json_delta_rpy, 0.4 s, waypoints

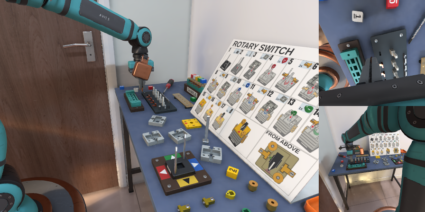R 569 350 840, 1 0 -100, 99 12 0, 3. Camera 487 -517 1119, 17 90 -40, 98 -19 0

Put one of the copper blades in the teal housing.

{"arm": {"position": {"x": -67.1, "y": -7.8, "z": 0.7}, "rotation": {"roll": 0.0, "pitch": 0.1, "yaw": 0.0}, "grip": 0.00}}
